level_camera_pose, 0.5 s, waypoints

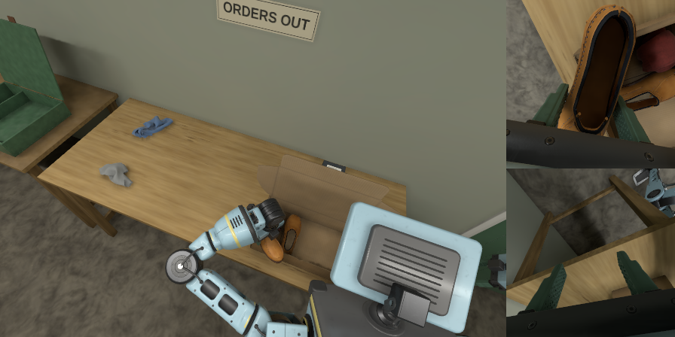R 869 901 238, -28 94 19, -57 0 -82, 70. L 104 916 364, 0 100 0, 81 0 58, 59. Base. Camera 1071, 5 79 61, 100 -6 0
R717725309472594519443500418070 L526729341500600500581500558059 B500500500

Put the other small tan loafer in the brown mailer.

L553729348500600500600500505055
